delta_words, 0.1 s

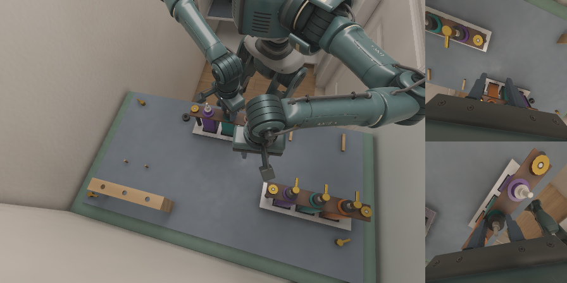R -2 620 375, 0 100 0, -56 0 83, 41. L 63 538 188, 0 100 0, -99 0 15, 41. Base. Camera 783, -8 91 40, 100 9 0

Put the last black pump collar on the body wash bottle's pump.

R up 11 open 6 B500500500
